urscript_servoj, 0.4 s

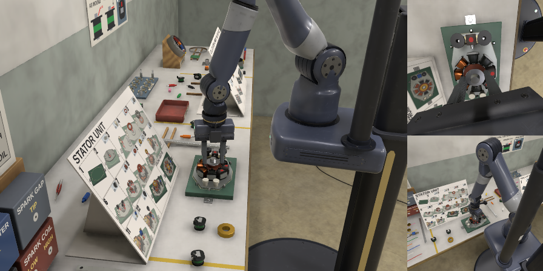R joints -31 45 116 0 19 -78, 332 163 869, -1 0 -100, -95 -31 1, 40. Torso joints 587. Base. Camera 136 1190 1483, 19 -87 -46, -97 -22 2
servoj([-0.5382, 0.7867, 2.0218, 0.0043, 0.3392, -1.3555])
rq_move(163)
set_torso([0.587])
set_base([0.000, 0.000, 0.0000])

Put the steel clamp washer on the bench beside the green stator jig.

servoj([-0.5399, 0.7296, 2.0265, 0.0038, 0.3916, -1.3532])
rq_move(173)
